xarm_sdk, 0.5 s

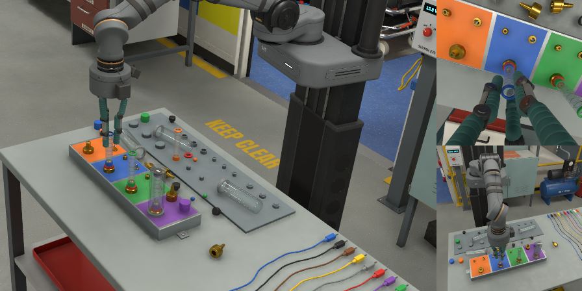R 681 94 130, 0 0 -100, -93 37 0, 19. Base. Camera 1232 1496 990, -46 -74 -50, -87 48 9
arm.set_servo_cartesian([681.5, 93.7, 129.7, 179.9, 0.0, -111.6])
arm.set_gripper_position(128)
base.move(0.0, 0.0, 0.0)

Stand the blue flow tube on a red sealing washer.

arm.set_servo_cartesian([681.6, 93.8, 127.0, 180.0, -0.1, -111.5])
arm.set_gripper_position(195)
base.move(0.0, 0.1, 0.0)
